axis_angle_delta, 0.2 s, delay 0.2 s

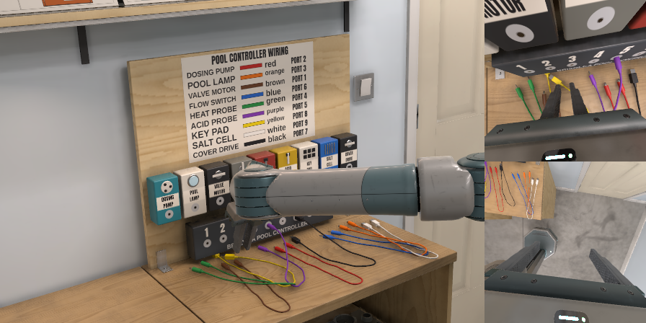R 424 -377 560, 0 0 -100, 0 -100 0, 128. L 779 351 44, 42 0 -91, -1 -100 0, 23. Base. Camera -643 1184 783, 82 -49 -29, -53 -85 -5

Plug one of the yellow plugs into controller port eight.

right position: 0.0 0.0 0.0; rotation: 1.00 0.03 0.00 0.1
left position: 2.0 0.6 0.3; gripper: 1.5
base: 0.0 0.0 0.0
